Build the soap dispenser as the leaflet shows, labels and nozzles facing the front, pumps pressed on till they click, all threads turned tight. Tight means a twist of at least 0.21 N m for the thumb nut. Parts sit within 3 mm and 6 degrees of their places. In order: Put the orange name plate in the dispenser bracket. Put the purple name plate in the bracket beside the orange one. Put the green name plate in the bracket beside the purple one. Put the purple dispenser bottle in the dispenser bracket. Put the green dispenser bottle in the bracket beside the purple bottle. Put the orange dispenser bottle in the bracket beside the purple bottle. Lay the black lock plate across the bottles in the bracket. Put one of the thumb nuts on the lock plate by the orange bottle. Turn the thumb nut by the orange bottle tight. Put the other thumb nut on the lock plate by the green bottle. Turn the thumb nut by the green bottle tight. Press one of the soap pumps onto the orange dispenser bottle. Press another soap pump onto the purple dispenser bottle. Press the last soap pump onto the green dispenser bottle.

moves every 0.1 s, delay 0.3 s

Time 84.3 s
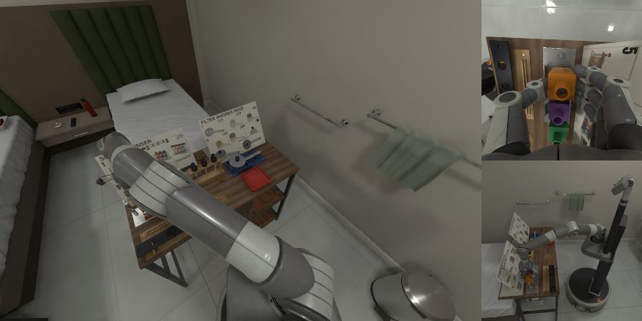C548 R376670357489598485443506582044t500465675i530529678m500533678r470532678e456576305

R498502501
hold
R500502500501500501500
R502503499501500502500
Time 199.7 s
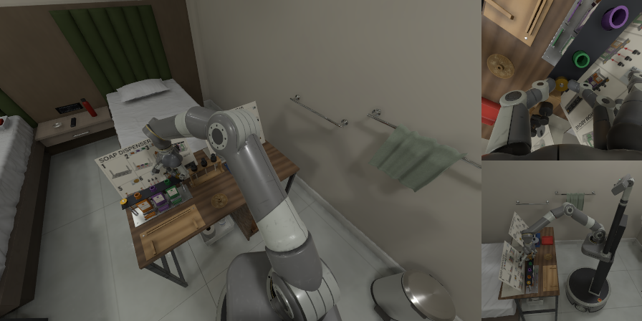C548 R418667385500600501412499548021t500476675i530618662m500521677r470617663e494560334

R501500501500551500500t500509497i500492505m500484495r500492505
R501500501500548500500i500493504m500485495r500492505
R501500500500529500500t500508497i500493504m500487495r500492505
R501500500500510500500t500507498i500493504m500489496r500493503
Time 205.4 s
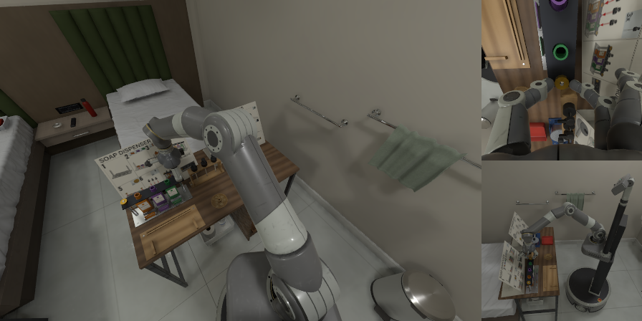C548 R418667385499600500442499582029t500473675i530603672m500525677r470609670e492559332

R500502499500471499500t500501500i500505495m500497499r500505495
R500502500500493500500t500508498i500499501m500486496r500499501
R501501500500520500500t500515495i500493505m500477491r500495504
R501501500499541500500t500519493i500492506m500472488r500492506
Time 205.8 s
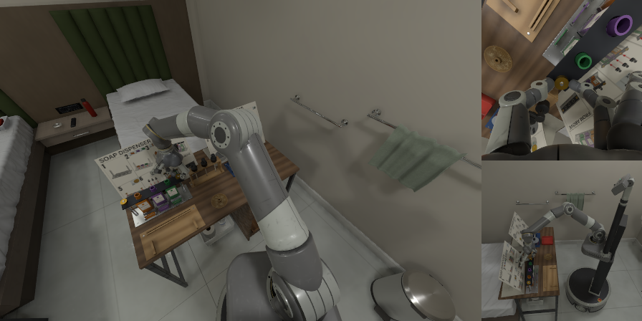C548 R418667385499600501402499520025t500474675i530621660m500523678r470621660e495560335

R500501501499550500500t500517494i500492506m500473489r500492506
R501501501500551500500t500515495i500492505m500476491r500492505
R501501500500551500500t500514495i500492505m500478491r500492505e495497493
R501501500500551501500t500512496i500492505m500480493r500492505
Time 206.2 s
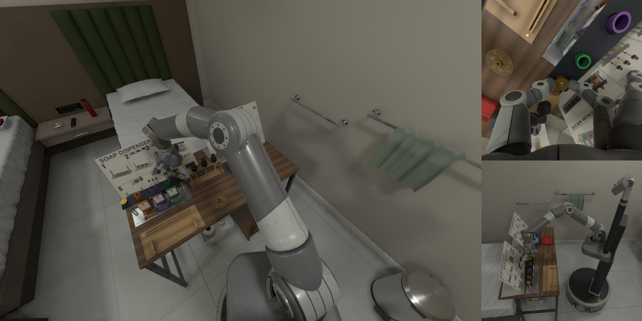C548 R418667385500600500409499541021t500477675i530616664m500521677r470617663e494560334

R501501501500551501500t500511496i500492505m500481493r500492505
R502501500500547500500t500508497i500495503m500486495r500495503
R501500500500529500500t500503499i500501499m500495499r500501499
R501499500500507500500t500499500i500505497m500501500r500505497
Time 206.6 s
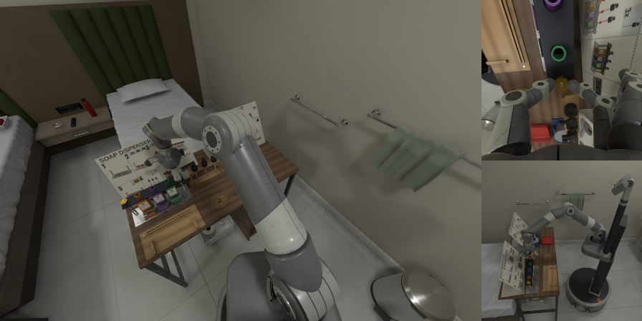C548 R418667385499600500464499593021t500477675i530607670m500521677r470608669e491558330

R501499500500481500500t500498500m500502500
R501499500500460500500t500497500m500503500
R500499500500451500500t500497500
R500499500501449500500m500502500
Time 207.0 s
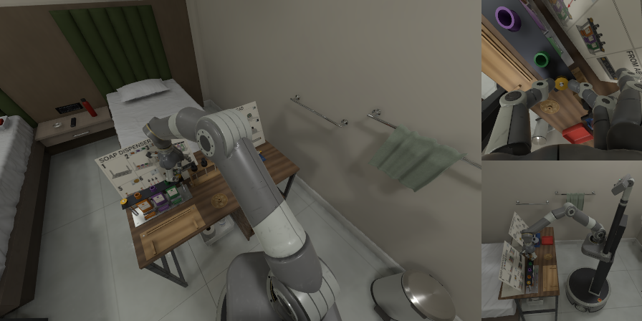C548 R418667385499600500507500600024t500475675i530605671m500522678r470606670e489557328

R499500500501450499500i500505497m500502500r500505497
R500500499500450499500t500503501i500517487m500497501r500516488
R500500500500450500500t500502500i500515489m500496499r500514490
R500501500500454500500t500508498i500506496m500486496r500505496
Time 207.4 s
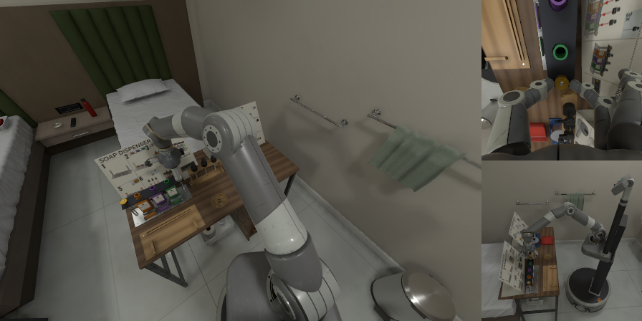C548 R418666385499600501442499582029t500472675i530608669m500525678r470609669e492558331

R500502500500471500500t500501500i500504497m500498500r500504497e505505508
R500502499500493500500t500507498i500498502m500488497r500498501
R501502500500520500500t500514495i500497503m500479492r500493506
R500501500500541500500t500517494i500492507m500474489r500492506
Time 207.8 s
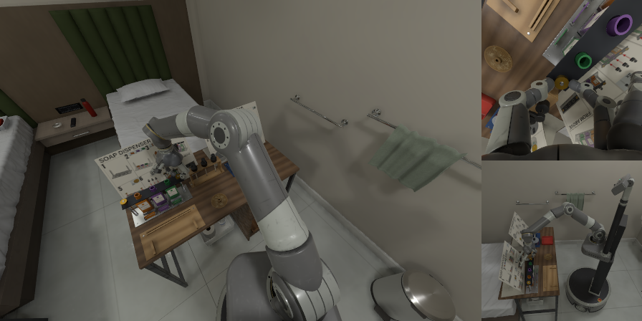C548 R418667385499600501402499520025t500474675i530623659m500523677r470622659e495560335

R501501500500550500500t500515495i500491507m500476490r500492506
R501501501499551500500t500514495i500491507m500478491r500492506
R501501501499551500500t500513496i500494505m500479492r500492505
R501501500500551500500t500512496i500497502m500481493r500492505
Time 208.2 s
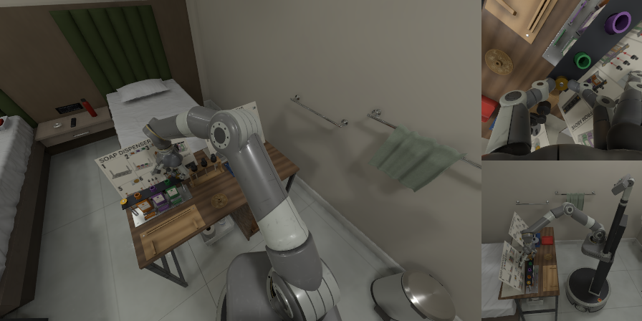C548 R418667385499600501409499541021t500476675i530619662m500521677r470617663e494560334

R501501500500551500500t500511496r500492505
R502501500500547500500i500497502m500482494r500492505e495498494
R502501500500529500500t500510497m500483494r500492504
Rr500495502
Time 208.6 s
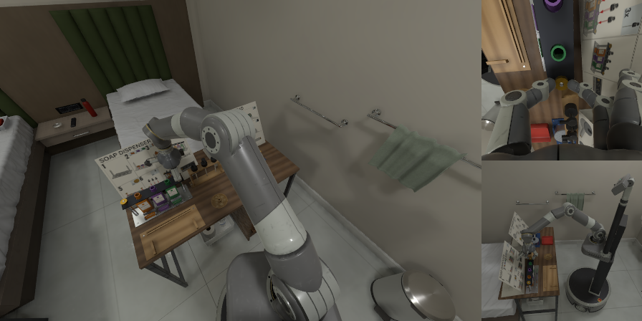C548 R418667385500600500473500596021t500476675i530609670m500521677r470606670e489558329

Rm500484494r500497501
R501501500500500500500r500496501
Rt500507498m500488496r500498501
R502500500500501500500t500502499m500496499r500501500
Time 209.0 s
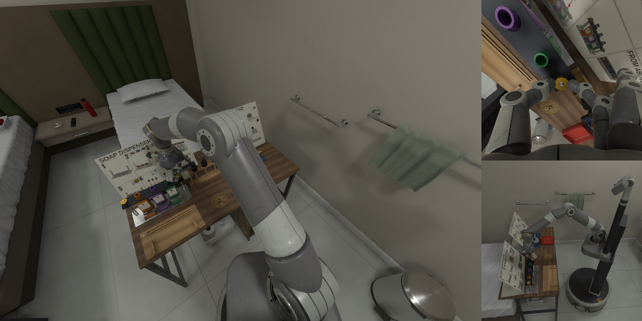C548 R418667385500600500508500600022t500476675i530606671m500521677r470598675e489558328

R501499500500498500500t500499500m500501500
R501499500500479500500t500498500m500502500
R501499500500460500500t500497500m500503500
R500499500500451500500t500496500m500503500
R499500500501450500500t500497500i500503498m500503500r500505497
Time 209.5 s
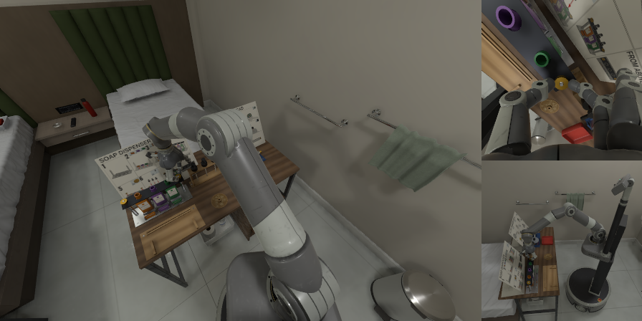C548 R418667385500600500503500600025t500475675i530606671m500523678r470598675e489558328

R500500500501450500500t500498500i500510493m500503500r500515491
R500499499500450499500t500503500i500518486m500496500r500526482
R500500499500450499500m500496500
R499501500500454500500
